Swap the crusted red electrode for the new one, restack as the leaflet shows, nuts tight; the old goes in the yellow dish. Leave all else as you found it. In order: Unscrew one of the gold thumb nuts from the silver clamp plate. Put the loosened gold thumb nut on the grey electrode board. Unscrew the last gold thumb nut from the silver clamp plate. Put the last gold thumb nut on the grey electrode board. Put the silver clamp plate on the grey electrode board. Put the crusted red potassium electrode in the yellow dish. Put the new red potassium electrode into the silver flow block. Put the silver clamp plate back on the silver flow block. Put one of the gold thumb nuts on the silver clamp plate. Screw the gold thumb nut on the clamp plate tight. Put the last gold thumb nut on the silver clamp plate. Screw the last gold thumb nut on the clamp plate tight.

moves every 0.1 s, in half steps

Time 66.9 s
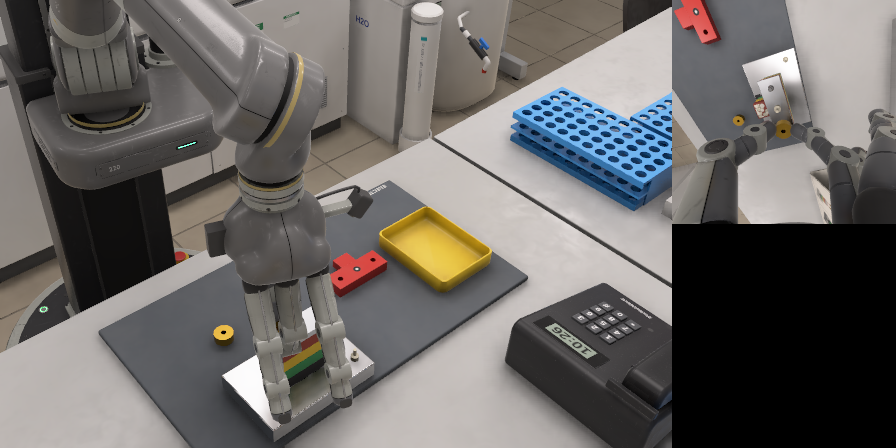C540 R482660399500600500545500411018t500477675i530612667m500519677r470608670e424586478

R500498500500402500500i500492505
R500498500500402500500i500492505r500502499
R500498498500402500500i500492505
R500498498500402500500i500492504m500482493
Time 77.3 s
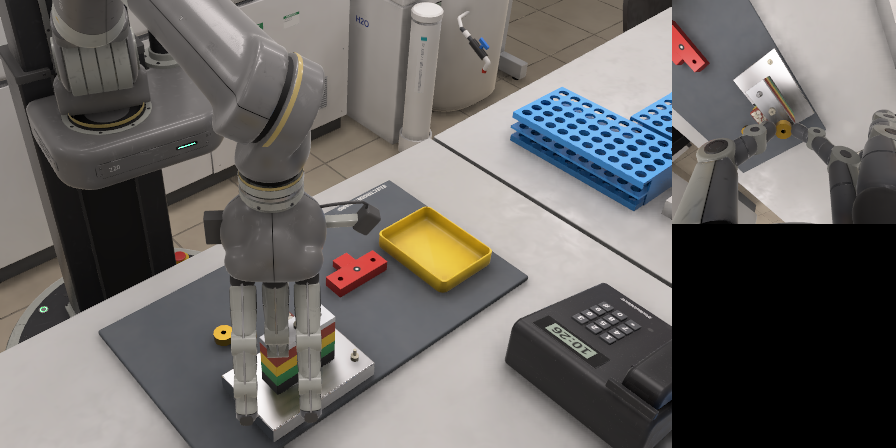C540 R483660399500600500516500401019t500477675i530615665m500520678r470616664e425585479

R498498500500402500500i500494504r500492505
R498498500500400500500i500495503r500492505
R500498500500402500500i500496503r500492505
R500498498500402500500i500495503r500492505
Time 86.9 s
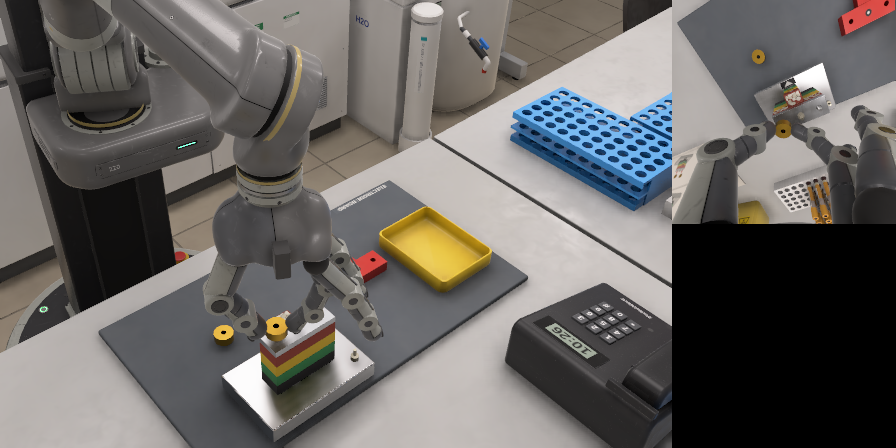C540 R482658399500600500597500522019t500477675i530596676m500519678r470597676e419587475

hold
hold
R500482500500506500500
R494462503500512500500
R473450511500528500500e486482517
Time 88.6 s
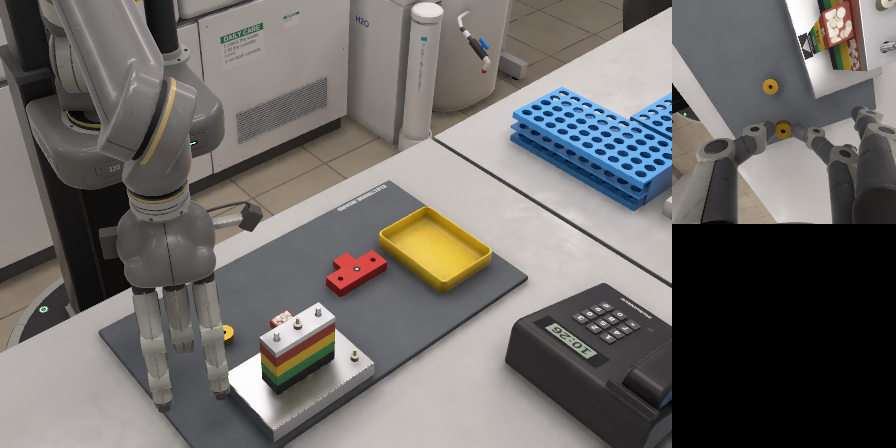C540 R453675410500600501522501402019t500477675i530596676m500519678r470597676e409573492

R496556502498524500500
R498536502498510500500
R500520500
R500510500
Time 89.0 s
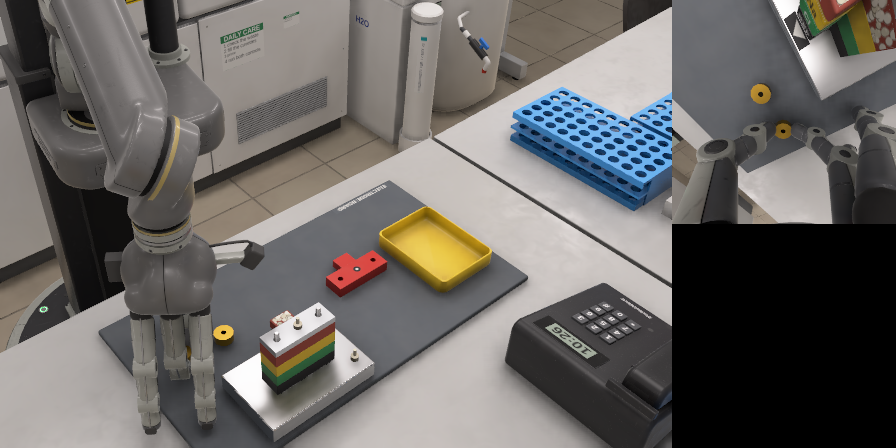C540 R453684410500600500511500401019t500477675i530596676m500519678r470597676e409575489

hold
hold
Rt500513495i500499500m500481493r500499500
Rt500510496m500486495
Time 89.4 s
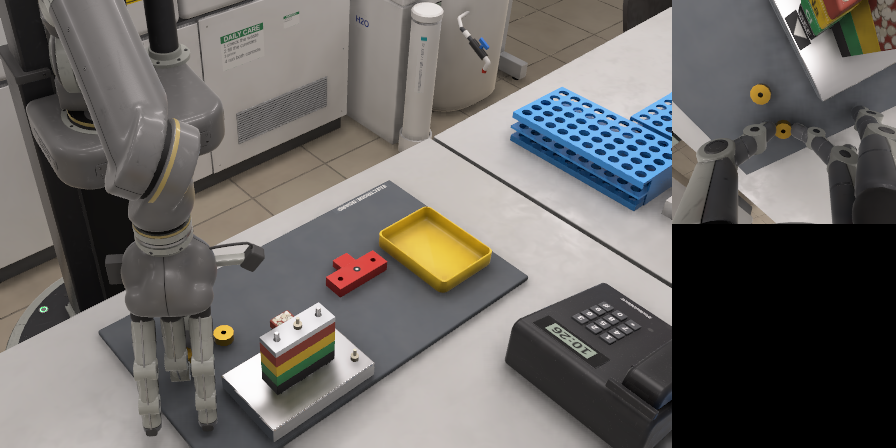C540 R453685410500600500511500401019t500477675i530596676m500519678r470597676e409575489

R500498500t500503499i500501500m500495499r500501500
Rt500499500i500501500m500501500r500501500
R500498500t500497500m500501499
Rt500496500m500502499
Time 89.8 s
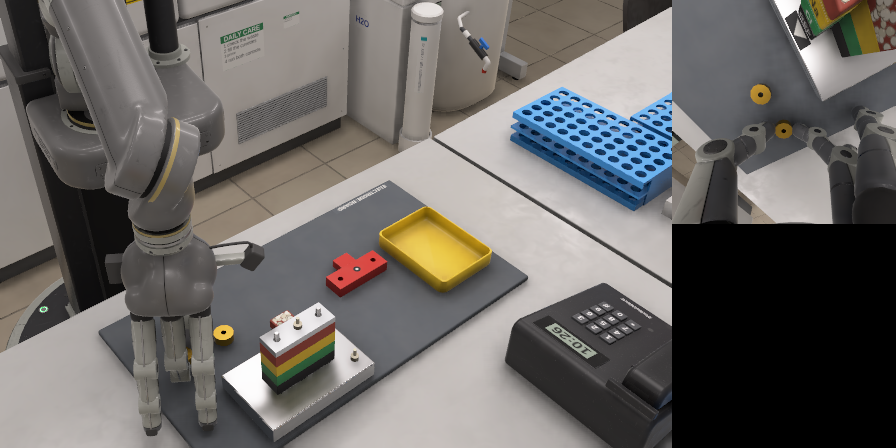C540 R453684410500600500511500401022t500476675i530596676m500521679r470598676e409575489

Rt500496500m500503499
Rt500492500i500514492m500509500r500513492
Rt500494500i500521487r500516491
Ri500520487r500516490
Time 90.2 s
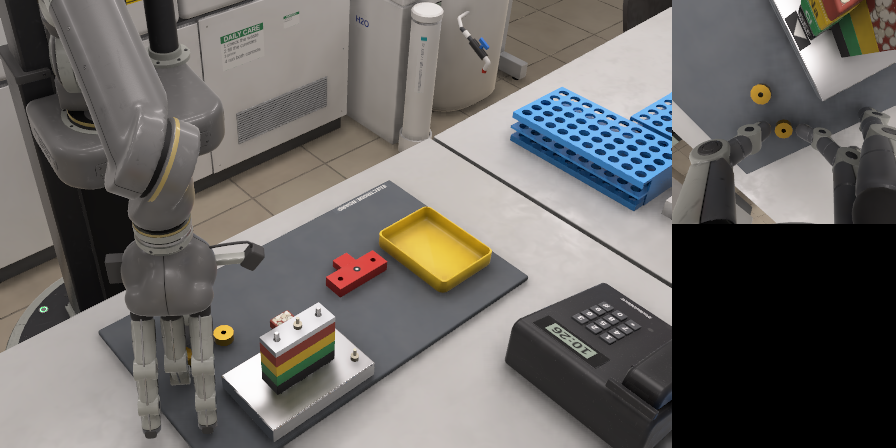C540 R453684410500600500511500401036t500469676i530608670m500528678r470607670e409575489

R500496500t500496500i500514490m500505500r500513490
R500480500t500488500i500509492m500512500r500510491
R502462500500504498500t500481500i500506495m500519500r500512490
R512448499495512494500t500475500i500503497m500524500
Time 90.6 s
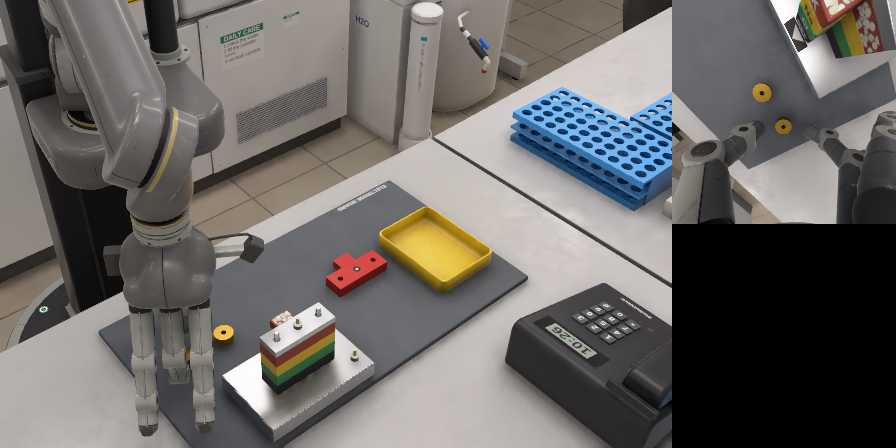C540 R453680410500600500510500401058t500459676i530621661m500540678r470618663e409574491

R526442496489524491500t500479500i500505496m500520500r500508493
R542444494485538485500r500503497
R556448493482550478500i500502498
R557456491480554474500
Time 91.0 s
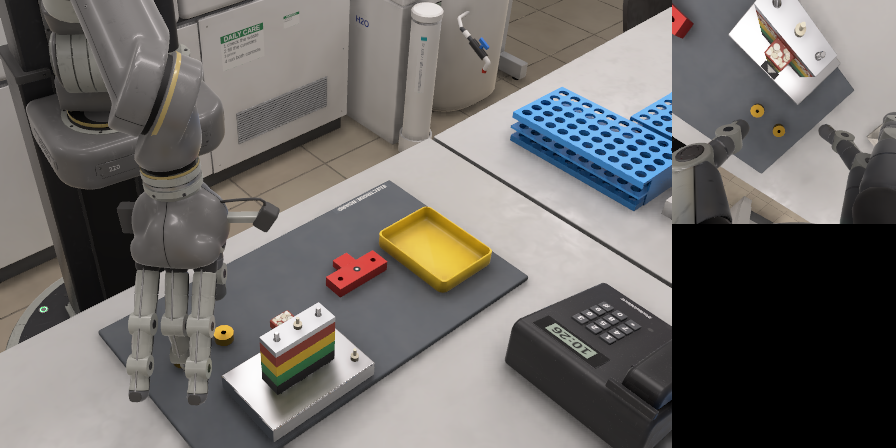C540 R462668409510599488482490402097t500439676i530625657m500559678r470625657e410569500

R556462493481554470500
R560466493483552465500
R559468491485550465500
R561470490489546467500
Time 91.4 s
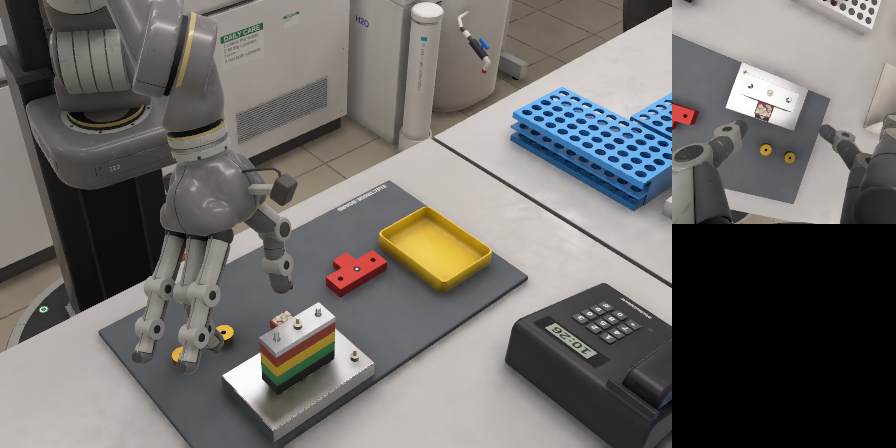C540 R475660406524592469442488419098t500438676i530624657m500560678r470625657e411566509

R559474491491538469500
R549488491492524477500
R536498495495514486500
R518502498
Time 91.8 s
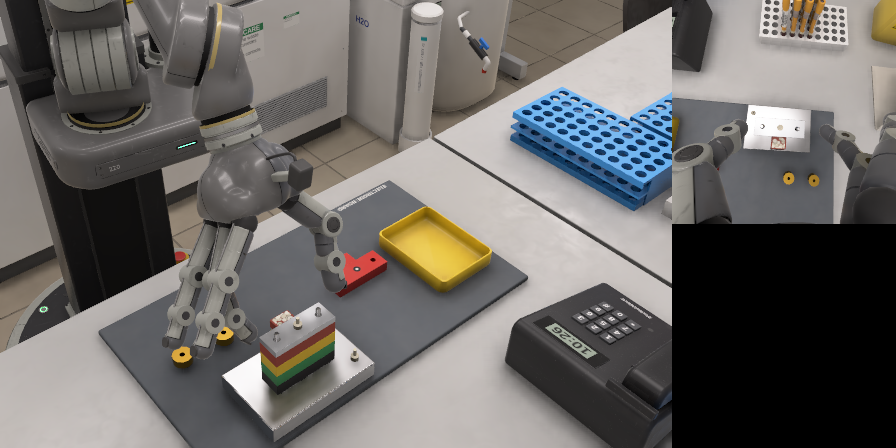C540 R486657404531585459425496434098t500438676i530624657m500560678r470625657e413565511

R504502500498502498500
hold
hold
hold
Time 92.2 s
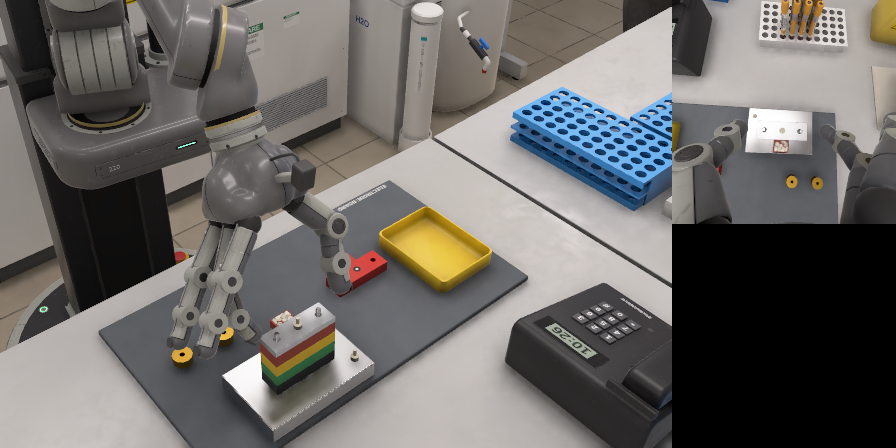C540 R487657404532585458424496435098t500438676i530624657m500560678r470625657e413565511

R500514500t500502500m500499500
R498526500502502498500m500498500
R498530500
R498526500t500504500m500496500
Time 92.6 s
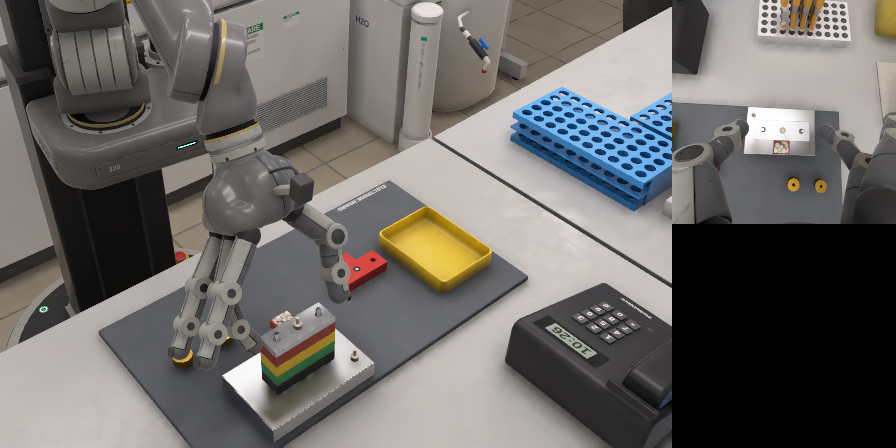C540 R487661404532585458424497435095t500440676i530624657m500559678r470625657e413566510

R500522500t500511500m500488500
R500516500t500510500m500488500
R500510500t500508500m500495500
Rt500499500
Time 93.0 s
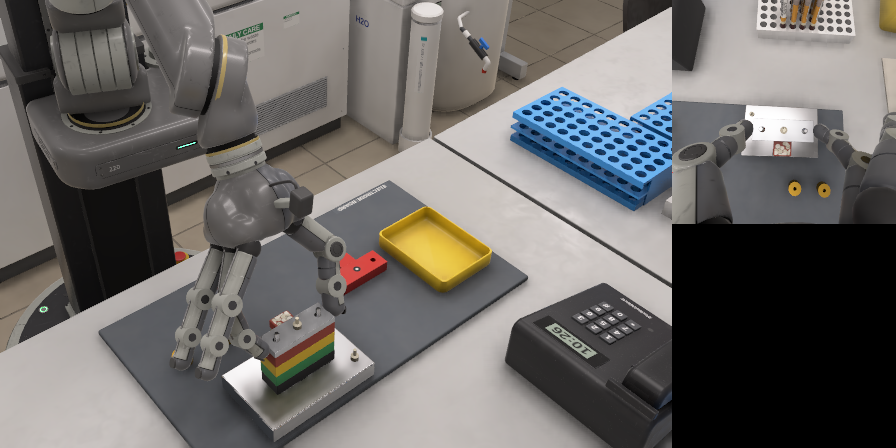C540 R487665404532585458424497435081t500447676i530624657m500551678r470625657e413566508

Rt500503500i500498502m500493500r500497502
Rt500506500i500493506m500487499r500493506
Rt500509499m500485498r500493506
Ri500492506r500492506
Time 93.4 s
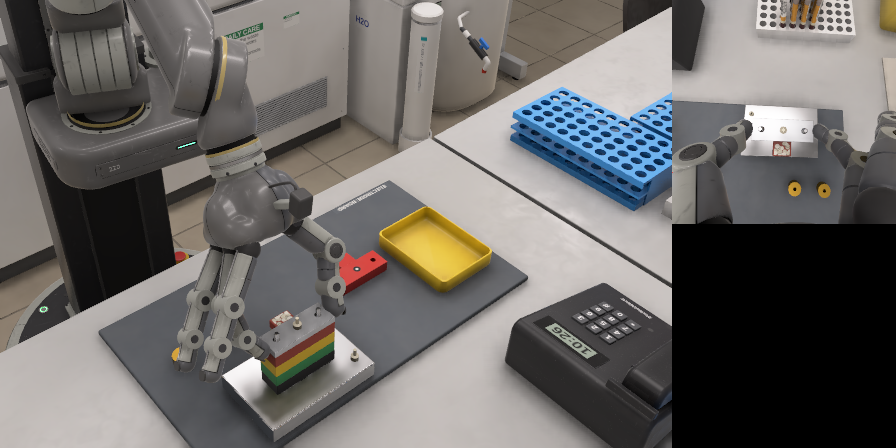C540 R486665404532585458424497435079t500446676i530619662m500549678r470620661e413566508

R500498500t500511499i500492506m500486498r500492506
R500486500i500492506r500492506
R500472500i500492505r500492505
R494462503i500492505r500492505
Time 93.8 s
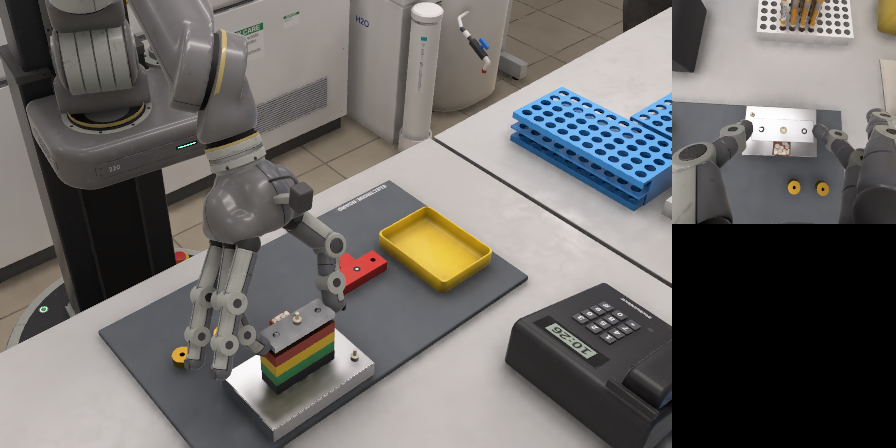C540 R486662404532585458424497435079t500447676i530610668m500549678r470610668e413566509

R482464506i500492505r500492505
R455490518500502500500i500492505r500492505
R426522529r500492504
R413546534500502500500
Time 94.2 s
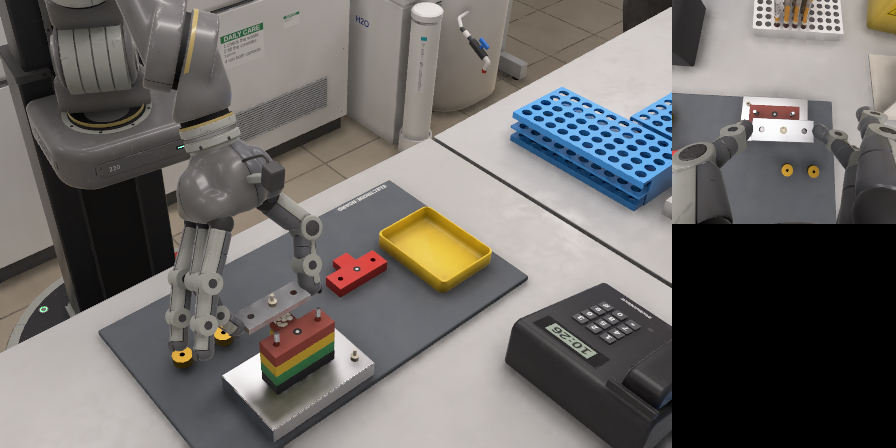C540 R477660408532585457423497436079t500447676i530601674m500549678r470600674e409563516

R411560532i500499500r500496502
R418570530502504500500r500497501
R432572526
R457564518i500497501r500498501
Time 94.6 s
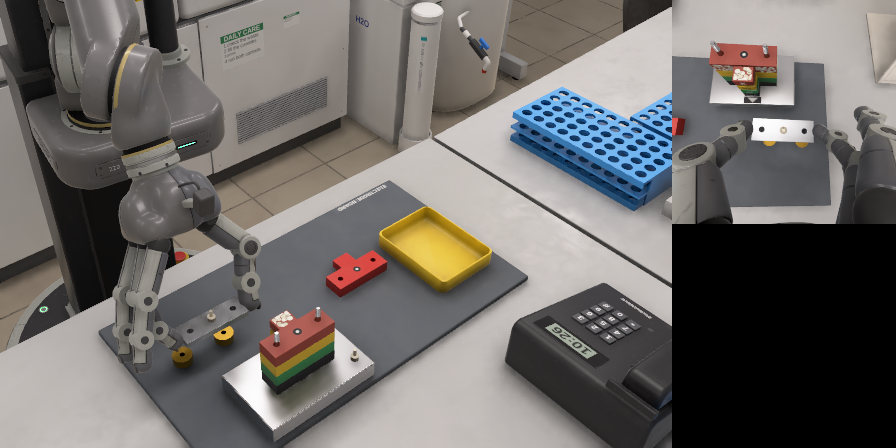C540 R460675414532585457422497437079t500447676i530599674m500549678r470595676e406562520

R479552508
R492536503i500496501
R498522500
hold
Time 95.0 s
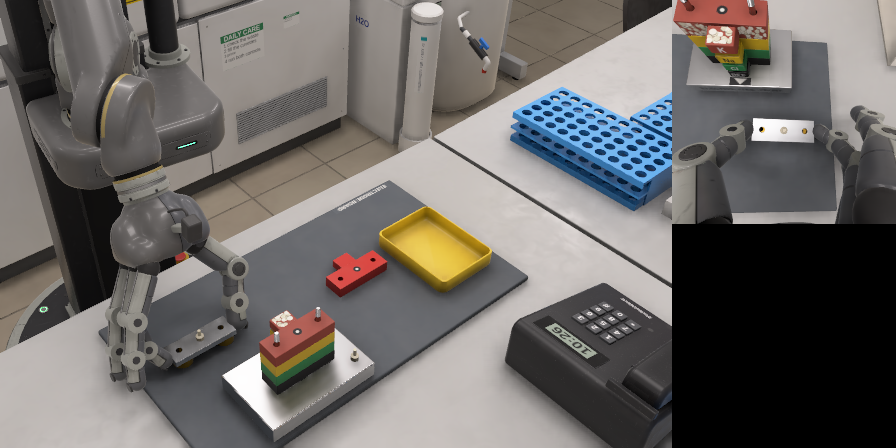C540 R457683415531585457422497437079t500447676i530595676m500549678r470595676e406563516

R502502502
hold
hold
Rt500507500m500488499
Rt500502500m500496500
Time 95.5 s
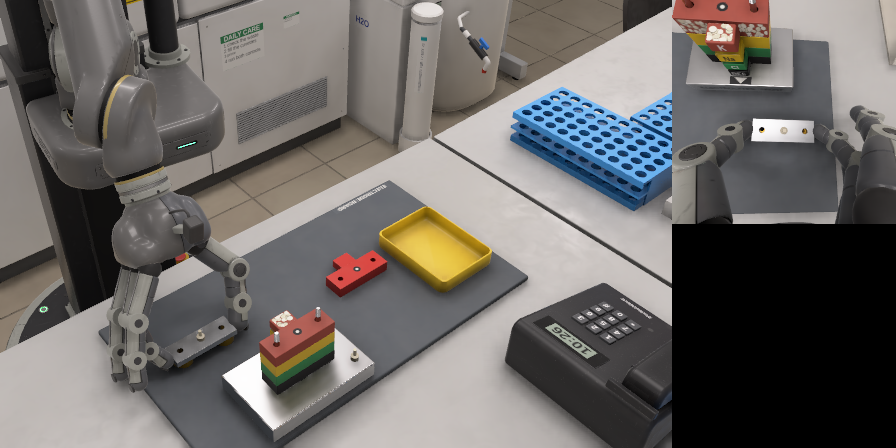C540 R457683415531585457422497437079t500447676i530595676m500549678r470595676e406563516

R500498500t500499500m500501500
Rt500498500m500502500
Rt500497501m500503500
Rt500496501m500504500
